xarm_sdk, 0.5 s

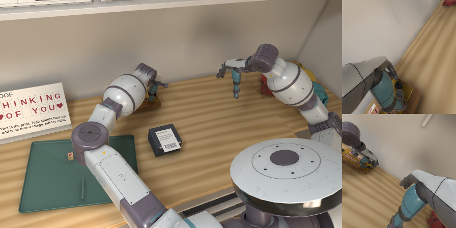R 720 -282 245, 0 0 -100, 100 0 0, 119, tips 21 -14 152, 30 130 154, 6 130 155. L 958 -24 31, 0 -1 -100, -82 57 0, 21, tips 25 -29 133, 26 -84 135, 9 -55 82. Base. Camera -13 418 1018, 60 -35 -72, -39 -91 12
right.set_servo_cartesian([720.1, -282.2, 245.3, -180.0, 0.0, 90.0])
right.set_gripper_position(850)
right.move_thumb(21.3, -13.6, 151.9)
right.move_index(30.0, 129.6, 153.6)
right.move_middle(5.7, 130.3, 154.5)
left.set_servo_cartesian([957.7, -23.5, 30.7, -179.8, -0.3, -125.0])
left.set_gripper_position(148)
left.move_thumb(24.8, -28.6, 133.2)
left.move_index(25.8, -84.1, 134.9)
left.move_middle(8.6, -55.4, 82.0)
base.move(0.0, 0.0, 0.0)

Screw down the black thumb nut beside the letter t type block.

right.set_servo_cartesian([719.9, -282.2, 245.5, -180.0, 0.0, 90.0])
right.move_index(30.0, 129.5, 153.6)
right.move_middle(5.7, 130.2, 154.5)
left.set_servo_cartesian([957.7, -23.5, 39.6, -179.8, -0.3, -125.0])
left.set_gripper_position(137)
left.move_thumb(24.3, -30.1, 133.2)
left.move_index(24.9, -85.4, 135.2)
left.move_middle(8.6, -54.7, 91.9)
base.move(-0.1, 0.0, 0.0)
